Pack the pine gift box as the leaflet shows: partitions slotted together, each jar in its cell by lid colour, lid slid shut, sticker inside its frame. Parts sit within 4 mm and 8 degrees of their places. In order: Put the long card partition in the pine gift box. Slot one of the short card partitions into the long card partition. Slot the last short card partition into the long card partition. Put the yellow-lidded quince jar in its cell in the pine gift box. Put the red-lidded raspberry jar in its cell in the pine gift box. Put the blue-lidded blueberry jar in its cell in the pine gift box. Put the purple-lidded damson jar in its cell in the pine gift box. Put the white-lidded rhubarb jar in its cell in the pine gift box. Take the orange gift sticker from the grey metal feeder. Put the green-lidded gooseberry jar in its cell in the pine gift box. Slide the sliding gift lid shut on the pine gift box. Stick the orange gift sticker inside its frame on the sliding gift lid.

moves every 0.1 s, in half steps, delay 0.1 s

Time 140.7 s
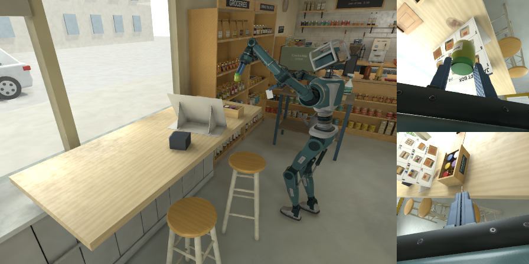C525 R648628734412547492515544588000e744610796 L569578664460591490522500403039e636575631

B558472561
B557473559
B554474557
B553474555
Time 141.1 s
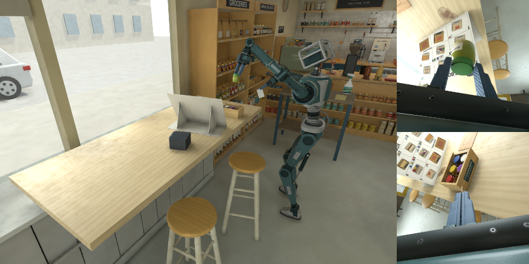C525 R630628740415547476499544590000e712610819 L566578658462591483540500408039e638575637

B550475552
B547477549
B544479546
B541480544
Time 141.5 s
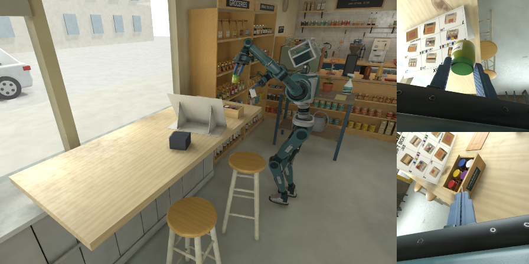C525 R614628744420547463485544588000e682610835 L563578652465591478554500416039e638575643

B539480541
B536481538
B532484534
B529485531
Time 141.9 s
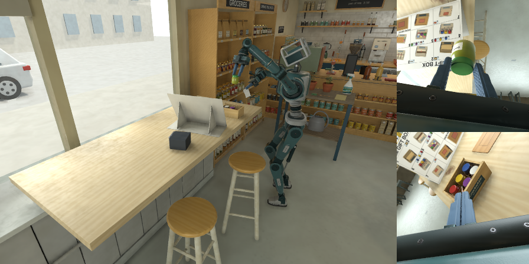C525 R601628744425547453474544586000e657610843 L562578647468591473564500423039e637575647

B526487527
B523488525
B519490521
B516491517
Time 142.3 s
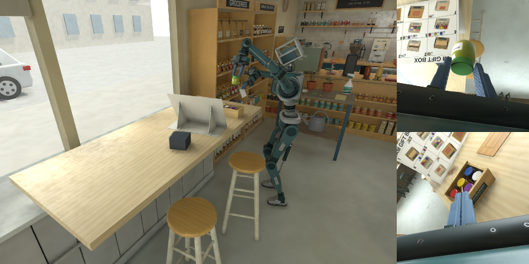C525 R593628744430547447467544583000e639610847 L562578643471591471570500428039e636575650

B512493513
B508496509
B505498505
hold
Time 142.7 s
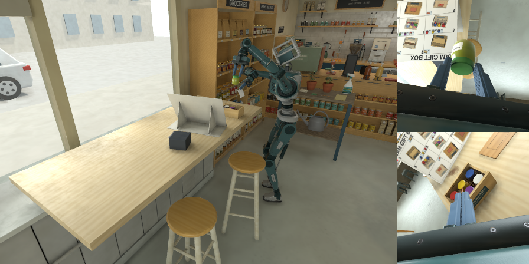C525 R589628743432547445464544582000e630610848 L562578642472591470572500431039e636575652

hold
hold
hold
hold
L504508510500488500500
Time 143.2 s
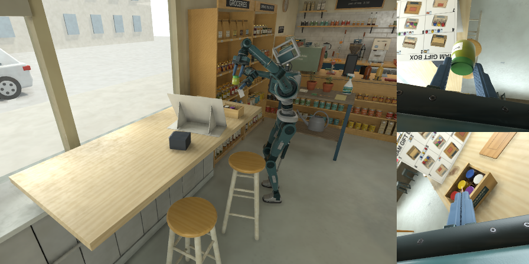C525 R589628743432547445464544582000e629610848 L562578642472591470572500431039e636575652

L507520522500474500500
L511534536500458500500
L512542547500446500500
L516548557500438500500
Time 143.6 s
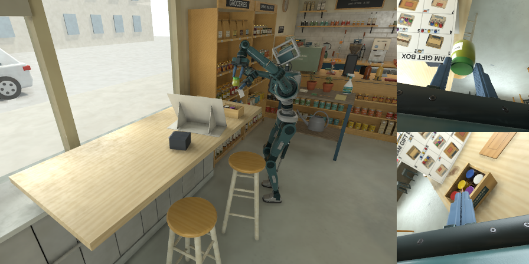C525 R589628743432547445464544582000e629610848 L563582646478591465584500446039e635576651

L518550561500432500500
L520552561500432500500
L518554563500432500500
L517556565502430500500
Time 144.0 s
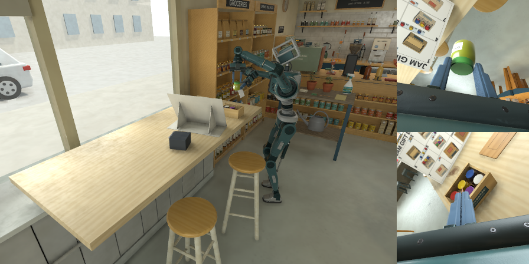C525 R589628743431547445464544582000e629610848 L567594659497591458600500492039e634571656

L517554565502430500500
L517554565500430500500
L517554565500432500500
L517554567500432500500e477504527
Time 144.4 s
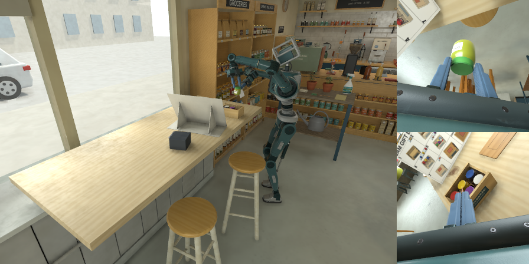C525 R589628743431547445464544582000e629610848 L571606673518591463590500544039e629569664

L517554569500430500500e479506523
L515552567500430500500e478518511
L515554567500430500500e478526501
L513554567500432502500e480530493
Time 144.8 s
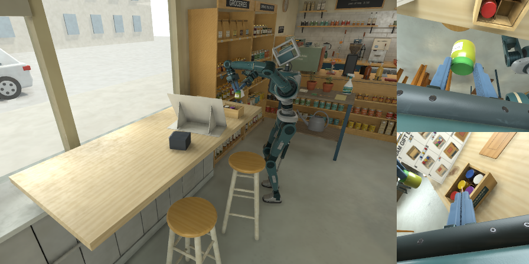C525 R589628743431547445464544582000e629610848 L574619688535591477555500583039e624571669

L511554568500432502500e484530489
L511552567500434500500e486530487
L510546560500440500500e489530484
L506536546500452500500e493528484
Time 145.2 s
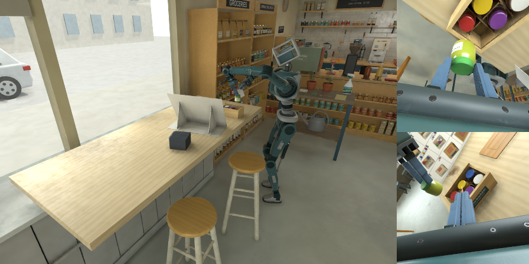C525 R589628743432547445464544582000e629610848 L577631703541591497507500600039e620577667

L505524530502468500500e497522486
L503512514502484500500e498514490
L500502506500494500500
hold
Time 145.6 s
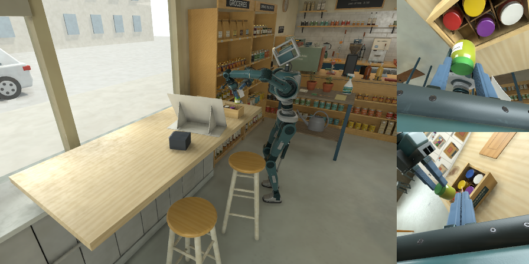C525 R589628743432547445464544582000e629610848 L578637711540591508481500598039e619582664

hold
L514512503
L526524505500498502500
L520528503
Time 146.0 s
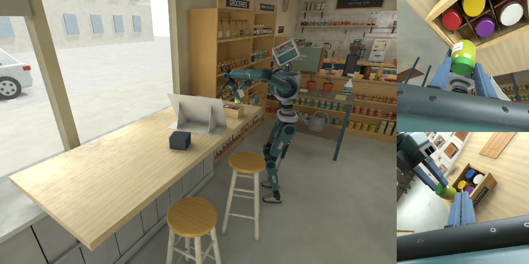C525 R589628743432547445464544582000e629610848 L579638711540591508480500598039e619582664

L510530500e498518488
L502536500e492528488
L500540500
L500548500
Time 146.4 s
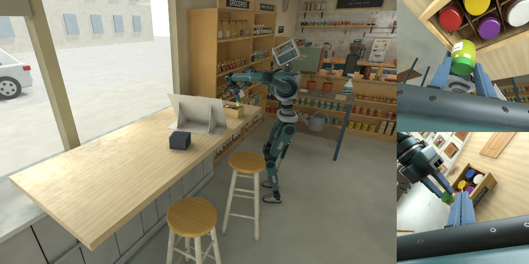C525 R589627743432547445464544582000e629610848 L582645712539592508479500598039e619586660

L500554500e490530496
L500552500e490534494
L500548500e490532496
L500538500e494520498
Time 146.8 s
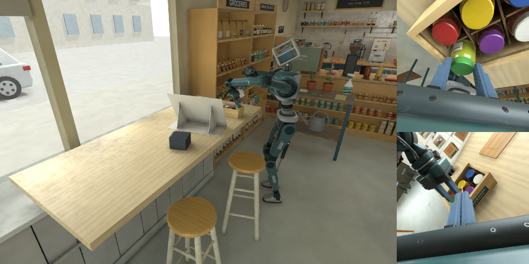C525 R589628743432547445464544582000e629610848 L582656712540591508480500598039e617592659

L500528500
L500514500
hold
hold
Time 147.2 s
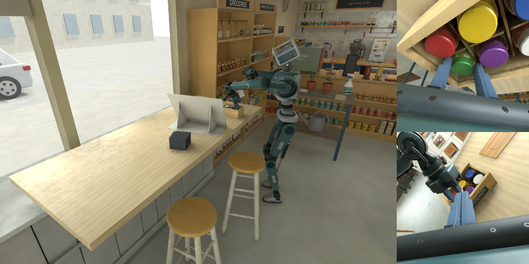C525 R589628743432547445464544582000e629610848 L582663712539592509479500598039e616595659

hold
L500500500500500500514
L500500500500500500506
hold
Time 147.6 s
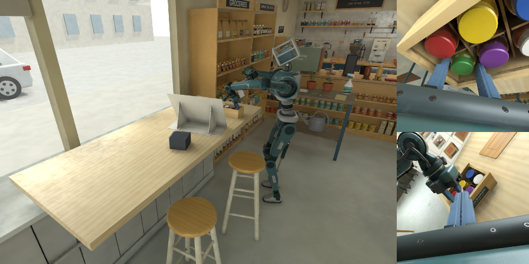C525 R589628743432547445464544582000e629610848 L582663712539592509479500598050e616595659

hold
hold
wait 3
L492484498
L486466497
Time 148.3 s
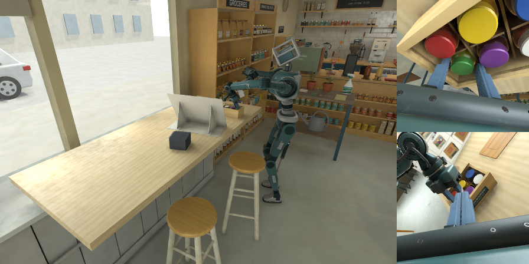C525 R589628743432547445464544582000e629610848 L582663712540591508479500598045e616596659

L484452497
L480446493500498502500
L461450478496486512500
L438464458493472522491
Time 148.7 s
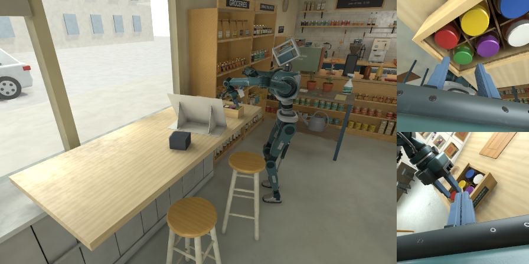C525 R589628743432547445464544582000e629610848 L577652710537592509477500597045e617593660

L418480441489462530500
L407494430485458535500
L401500426481456537500
L399500422479454535500
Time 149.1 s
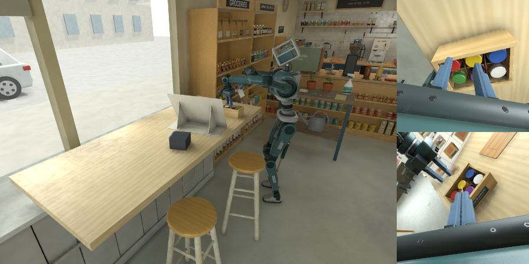C525 R589628743432547445464544582000e629610848 L559648697513599507451500587036e619591658

L401498422475454533500e487508514
L403498420471456531500e477516523
L411498424471458527500
L421496433473462523500
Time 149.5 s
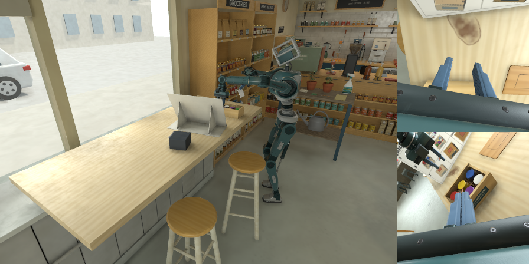C525 R589627743431547445464544582000e629610848 L538647679490599488425501566036e616592661

L438496448477470517500
L459498464484480511500
L479500483490490508500
hold
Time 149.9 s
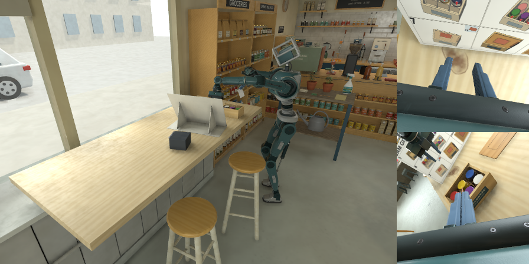C525 R589628743431547445464544582000e629610848 L527647669484594471413500549036e610594670

hold
L500500500
hold
B501497498
B504491494
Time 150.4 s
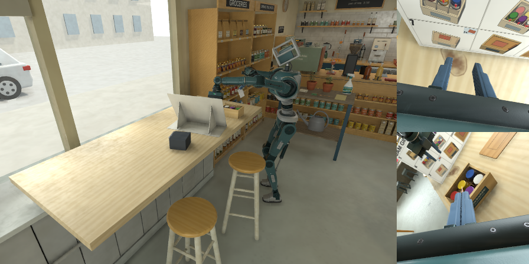C525 R589628743432547445464544582000e629610848 L526647669483594470413500549036e610594671

B507484490
B509478486
B511473483
B513469480
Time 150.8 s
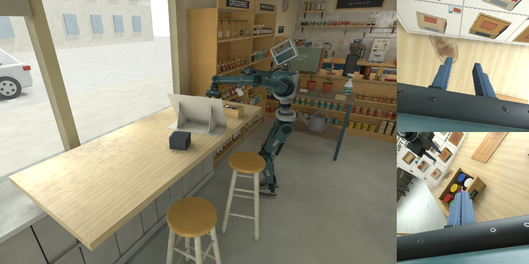C525 R587628755430547447467544584000e631610857 L522647683482594471415500552036e606594680

B513467480
B513466479
B513466479
B513468479
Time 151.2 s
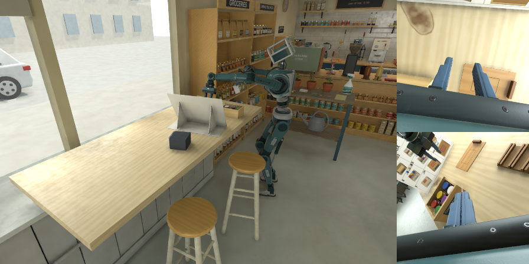C525 R584628778426547452472544585000e634610876 L515647710480594472418500557036e599594701

B512472482
B510476485
B508481488
B505487491
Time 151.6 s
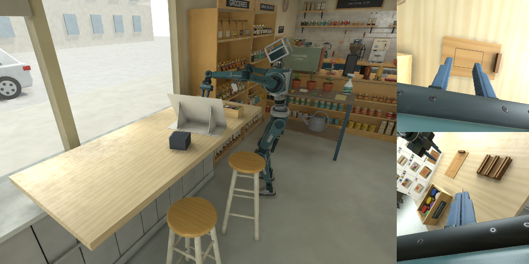C525 R583628797424547455477544587000e639610893 L510647733479594473421500561036e593594721

B503493495
B505497501
B516495507
B531490514
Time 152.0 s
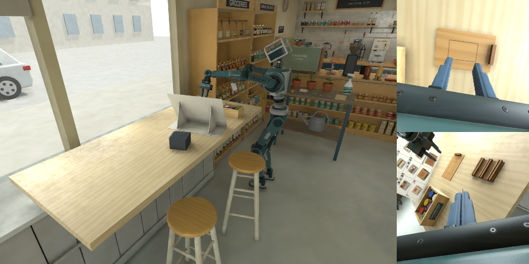C525 R583627801424547456477544587000e640610899 L509646738478594473422500562036e592594727

B544485519
B550483521
B551483521
B546485519
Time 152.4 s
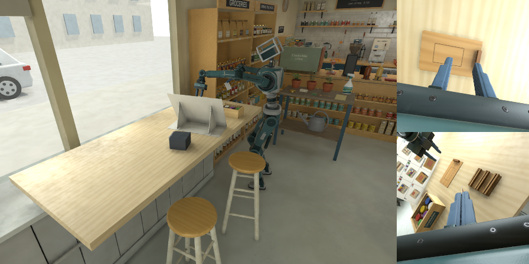C525 R566628808426547452473544585000e620610907 L496647740480594472418500558036e581594733

B537488516
B522493510
hold
hold
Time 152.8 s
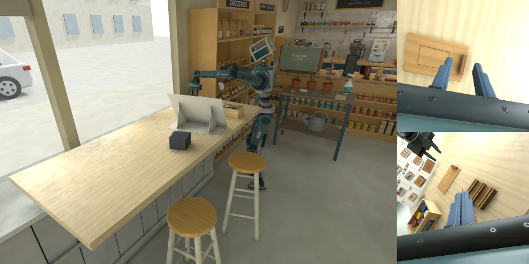C525 R553628812429548449469544584000e601610914 L486647741482594471416500554036e571594738

hold
hold
hold
hold
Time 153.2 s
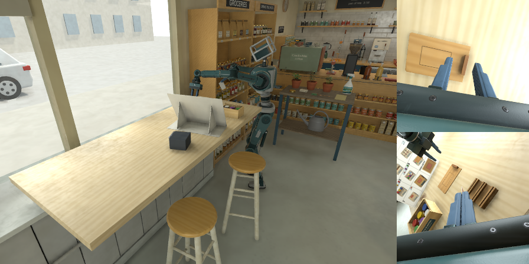C525 R555628811428547449469544584000e602610913 L488647741481594471416500554036e571594738

hold
L500518504
L498540512e494526496
L493566518
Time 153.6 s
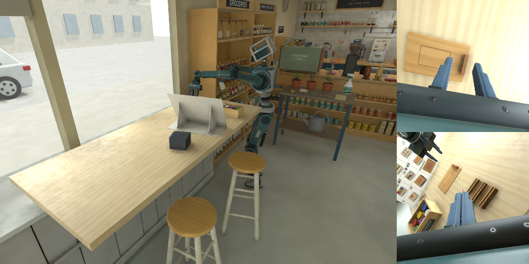C525 R555627811428547449469544584000e602610914 L488649741481594471416500554036e571595738

L493584522500502500500
L493586522
L493576516
L494560506
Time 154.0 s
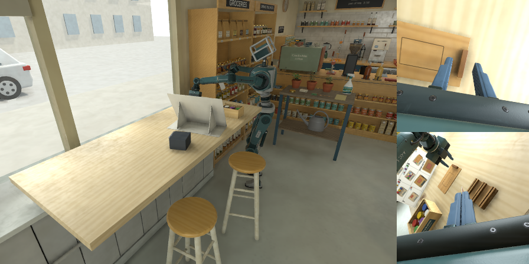C525 R555628811428547449469544584000e601610914 L486667746481594471417500555036e568603739

L496544500
L498524498
hold
hold
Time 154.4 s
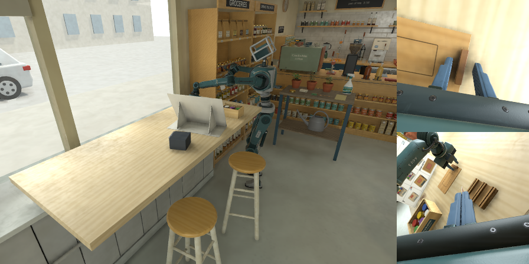C525 R555628811428547449469544584000e601610914 L485675746481594471416500555036e567608741

hold
L500500500500500500464
hold
hold
hold
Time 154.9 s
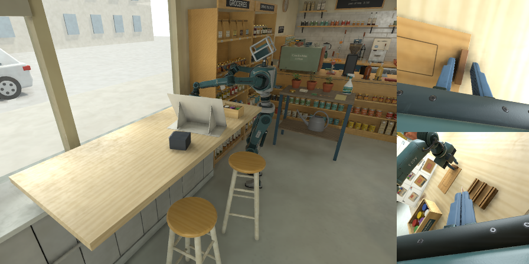C525 R555628811428547449469544584000e601610914 L485675746481594472417500555024e567608741

hold
hold
hold
hold
L500484500
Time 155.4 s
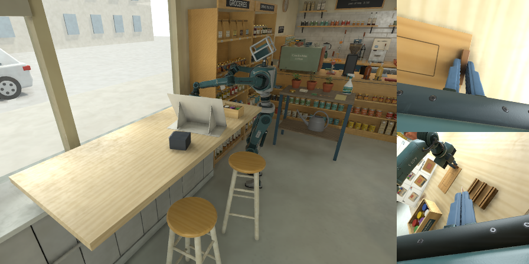C525 R555628811428547449469544584000e601610914 L485675746481594471417500555011e567608741

L504466500
L518448503
L536438505
L562442510
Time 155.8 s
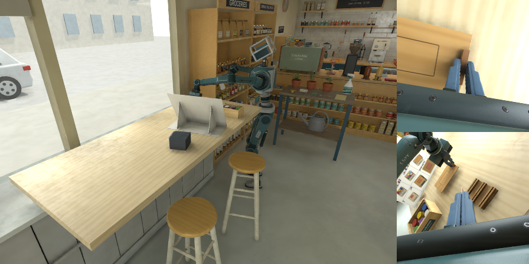C525 R555628811428547449469544584000e601610914 L488666747481594472417500555011e568604738

L582450513
L586456513e544460442
L578462513
L558472510
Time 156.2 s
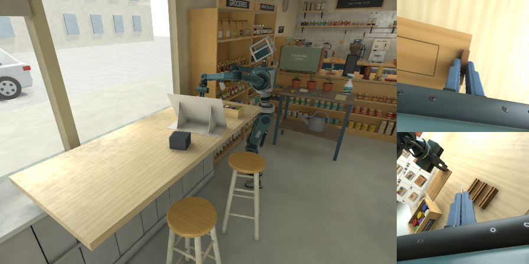C525 R555628811428547449469544584000e602610914 L505655749480594472417499555011e577595725

L538482505
L518492503
hold
hold
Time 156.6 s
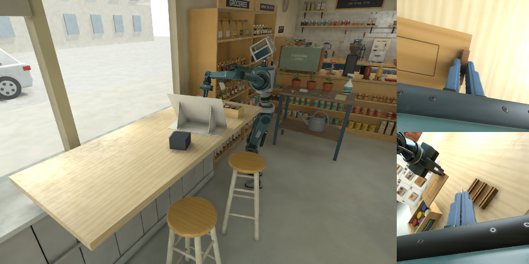C525 R555628811428547449469544584000e602610914 L512652751481594472416500555011e582593720

hold
L498508496498496500500
L498518490498490500500
L502522490500490500500
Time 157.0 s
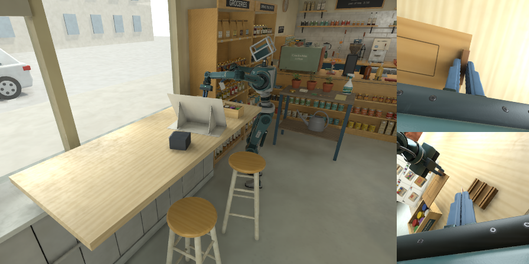C525 R555628811428547449469544584000e602610914 L512653750482594470415500553011e581593721

L506520492
L508514492e502518488
L506508494e502518488
L504504496e500510494
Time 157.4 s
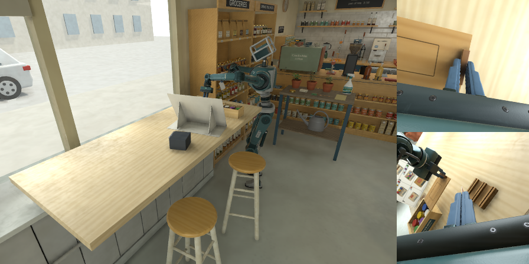C525 R555628811428547449469544584000e601610914 L513657748483594470413500550011e582595719

L502502500
L500504502
L500504500
L500502498
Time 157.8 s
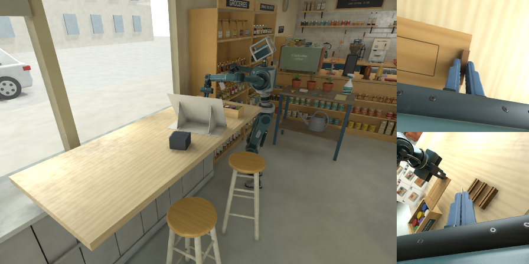C525 R555628811428547449469544584000e601610914 L513658748483594470413500550011e582597718

L498500496
L498500496
L500500498500502500500
L502500500
